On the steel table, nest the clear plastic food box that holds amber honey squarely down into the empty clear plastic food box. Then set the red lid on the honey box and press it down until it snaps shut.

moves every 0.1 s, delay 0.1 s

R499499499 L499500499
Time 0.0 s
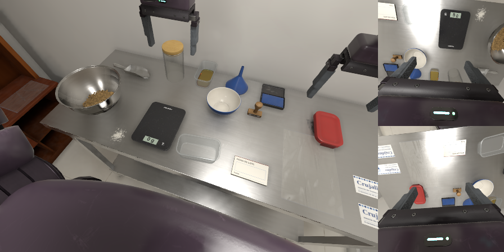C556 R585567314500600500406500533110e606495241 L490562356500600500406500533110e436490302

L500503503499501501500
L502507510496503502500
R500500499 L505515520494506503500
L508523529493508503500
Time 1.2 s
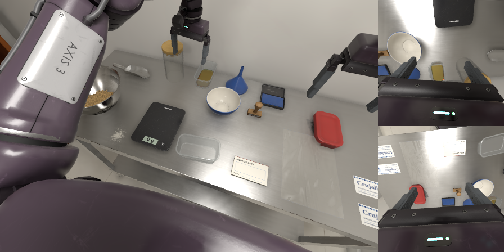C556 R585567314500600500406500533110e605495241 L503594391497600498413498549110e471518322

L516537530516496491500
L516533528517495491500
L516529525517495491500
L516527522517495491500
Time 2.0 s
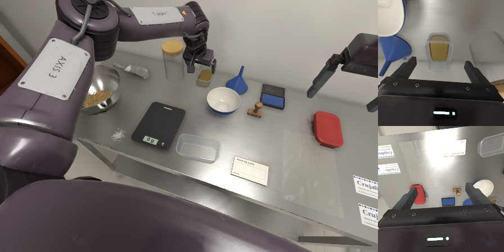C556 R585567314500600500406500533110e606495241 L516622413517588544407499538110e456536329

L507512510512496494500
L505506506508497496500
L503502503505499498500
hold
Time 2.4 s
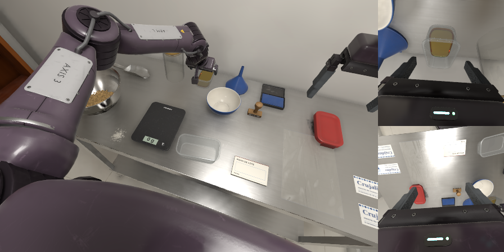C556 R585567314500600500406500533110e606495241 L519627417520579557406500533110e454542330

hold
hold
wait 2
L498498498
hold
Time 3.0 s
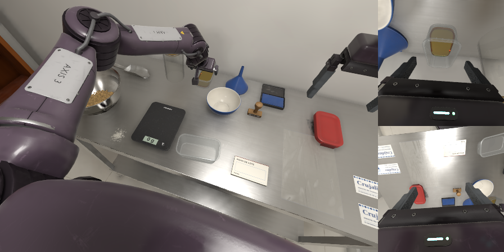C556 R585567314500600500406500533110e606495241 L520627417520579558406500533110e454543330

hold
L500500500
L502504506
L505510512500499499500
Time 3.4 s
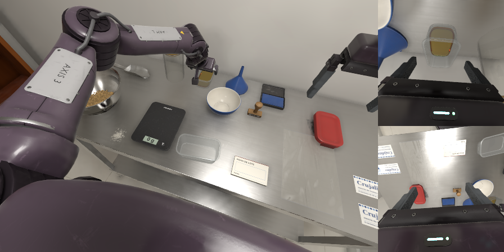C556 R585567314500600500406500533110e606495241 L520628418520579558406500533110e454543330

L506517513
L504521511
L502518506
L501513502
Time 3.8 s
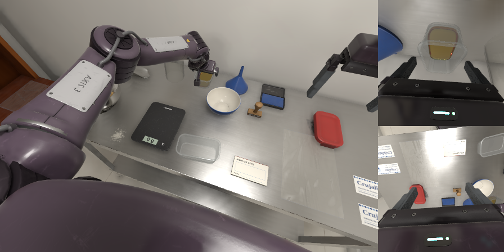C556 R585567314500600500406500533110e605495241 L522636424520579558405500532110e461550329

L499506500500500500500
hold
hold
L498499498500500500474
hold
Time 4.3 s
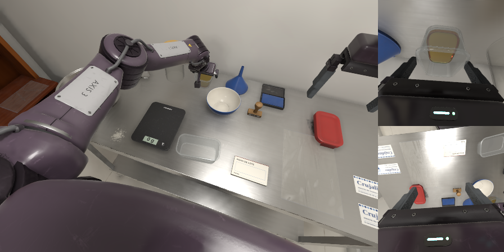C556 R585567314500600500406500533110e606495241 L522638425520579558405501532110e465554329

L499499498
hold
hold
hold
hold
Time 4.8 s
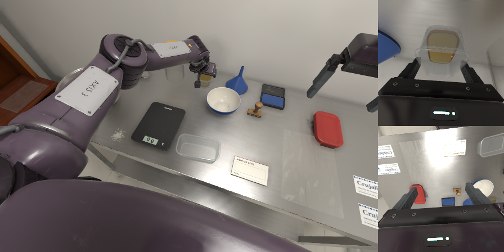C556 R585567314500600500406500533110e606495241 L522638425520579558405500532090e465554329

hold
L499497498
L499491498
L498482498
L498473498
L499469498
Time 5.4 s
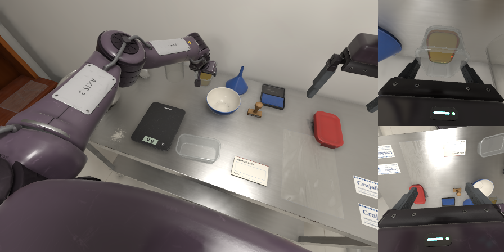C556 R585567314500600500406500533110e605495241 L522635424520579558405500532090e463552329

L498475498
L499483498
L500491498
hold
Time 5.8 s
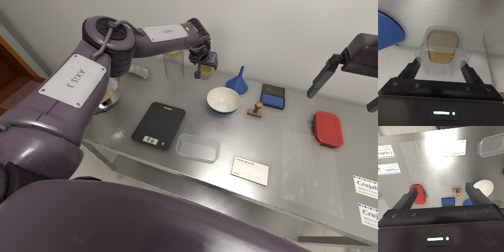C556 R585567314500600500406500533110e606495241 L522625424520579558405500532090e460546330

hold
hold
hold
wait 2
L498498498
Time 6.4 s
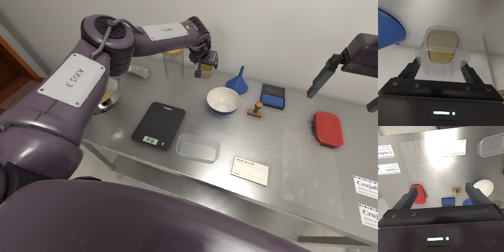C556 R585567314500600500406500533110e606495241 L522625424520579558405501532090e460546330

hold
hold
hold
R508500492502500498500e500497493 L498491492501501500500
R518500485504500495500e501494481 L497484484501502500500
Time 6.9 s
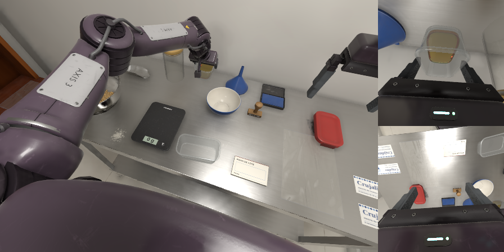C556 R585567314500600500406500533110e606495241 L522625424520579558405501532090e460545330

R528499477505500492500e502492470 L496479472500506500500
R536500472507500490500e505496464 L495479461500511500500
R541501470508500489500e506500459 L494485458500515500500
R544502470508501488500e504502457 L495493458500517500500
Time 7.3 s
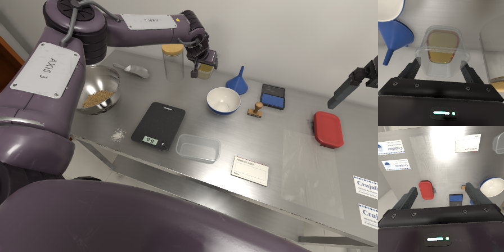C556 R597568305511599508406507534110e608493226 L521617413525579556409500541090e447537329

R546503471508502488500e503505457 L496498459500518500500
R547505472509502489500e502507457 L495500459500518500500
R547507473509502489500e504513459 L495501459500518500500
R547508475509502488500e502516462 L495500459500518500500
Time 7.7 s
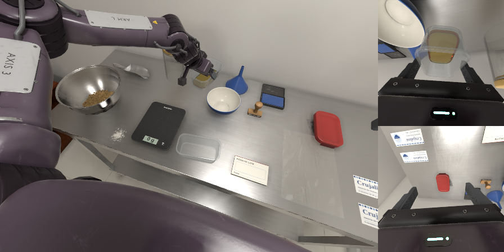C556 R617570294527594520409518537110e610495206 L519616396539579548423500563090e431533327

R548511477510503489500e503521464 L494499459500518500500
R548514480510503490500e506527467 L494498459500518499500
R547520487510502490500e508529474 L494499459500518500500
R545526495511502492500e506524483 L494500459500518500500
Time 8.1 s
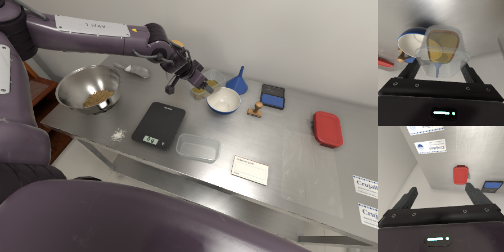C556 R638575285541585533414526543110e612506188 L517616379551579536443500582090e419533322

R539531506510502494500 L495499459500517500500
R531535515508501496500 L493500459500517500500e482508490
R521538525507499499500 L493500459500518500500e482510490
R512538532505498502500 L492500459499518500500e484505490
